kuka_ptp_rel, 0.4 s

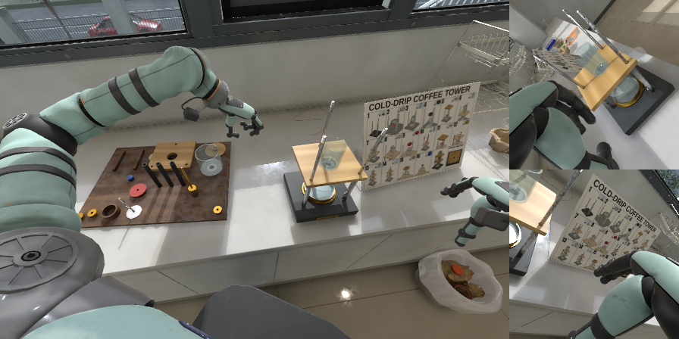R joints 64 84 -44 143 95 -99 107, 398 -226 1054, 0 0 -100, 100 0 0, 81, tips 13 -10 103, 18 89 104, 3 90 105. L joints 57 74 -37 110 122 -76 3, 473 212 1046, 1 -3 -100, -45 89 -3, 16, tips 14 -18 91, 14 -56 92, 5 -37 63. Torso joints 262. Base. Head 22 45. Camera 122 31 1384, 58 27 -77, 37 -93 -4

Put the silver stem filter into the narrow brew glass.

R: PTP_REL {A1 0.01, A2 -0.05, A3 -0.02, A4 -0.05, A5 -0.01, A6 -0.01, A7 -0.02}
L: PTP_REL {A1 -15.96, A2 12.29, A3 9.98, A4 -2.20, A5 14.87, A6 0.53, A7 -21.73}
L: GRIP(12.3)
L: SET_thumb({thumb_x 0.5, thumb_y -0.7, thumb_z -0.4})
L: SET_index({index_x -0.6, index_y 0.3, index_z -1.1})
L: SET_middle({middle_x -0.2, middle_y -0.4, middle_z -1.0})
